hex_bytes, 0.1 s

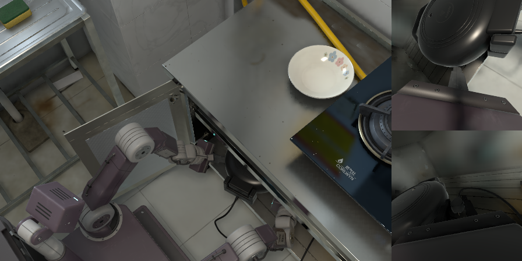R 223 1659 672, 26 36 90, 94 13 -32, 35. L -35 1668 774, 56 79 24, -37 50 -78, 0. Camera 1729, -7 88 47, 100 8 0

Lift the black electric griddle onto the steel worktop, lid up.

7F08127917D580B805C5D83281A7E47FC815832FFF
